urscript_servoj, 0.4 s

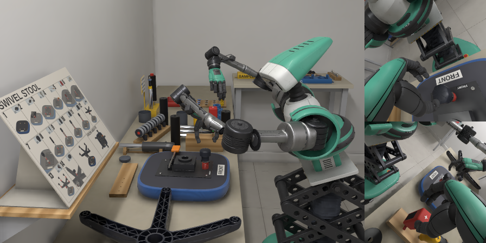R joints 130 74 -82 96 137 -107 -66, 440 -305 278, -1 -2 -100, -26 97 -2, 41, tips 15 19 125, 24 74 125, 6 75 126, -10 40 66, -22 39 60. L joints 115 27 -78 79 130 -113 -103, 493 71 195, 1 -7 -100, 97 23 0, 51, tips 21 -15 125, 24 -80 125, 5 -81 125, -9 -40 58, -22 -41 53. Torso joints 96. Base. Camera 430 1556 777, 10 -94 -32, -99 -10 -2
servoj([2.2755, 1.2893, -1.4294, 1.6761, 2.3846, -1.8598, -1.1460]) # right
rq_move(147) # right
set_thumb([0.015, 0.019, 0.125]) # right
set_index([0.024, 0.074, 0.125]) # right
set_middle([0.006, 0.075, 0.126]) # right
set_ring([-0.010, 0.040, 0.066]) # right
set_little([-0.022, 0.039, 0.060]) # right
servoj([1.9988, 0.4684, -1.3631, 1.3760, 2.2660, -1.9724, -1.7921]) # left
rq_move(121) # left
set_thumb([0.021, -0.015, 0.125]) # left
set_index([0.024, -0.080, 0.125]) # left
set_middle([0.005, -0.081, 0.125]) # left
set_ring([-0.009, -0.040, 0.058]) # left
set_little([-0.022, -0.041, 0.053]) # left
set_torso([0.096])
set_base([0.000, 0.000, 0.0000])

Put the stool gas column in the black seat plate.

servoj([2.2792, 1.2889, -1.4267, 1.6757, 2.3863, -1.8623, -1.1430]) # right
rq_move(148) # right
set_little([-0.021, 0.039, 0.060]) # right
servoj([2.0258, 0.5121, -1.3562, 1.4723, 2.3207, -1.7880, -1.4927]) # left
rq_move(53) # left
set_thumb([0.015, -0.001, 0.125]) # left
set_index([0.024, -0.093, 0.125]) # left
set_middle([0.006, -0.093, 0.125]) # left
set_ring([-0.009, -0.040, 0.064]) # left
set_little([-0.022, -0.039, 0.059]) # left
set_torso([0.095])
set_base([0.000, 0.000, 0.0004])
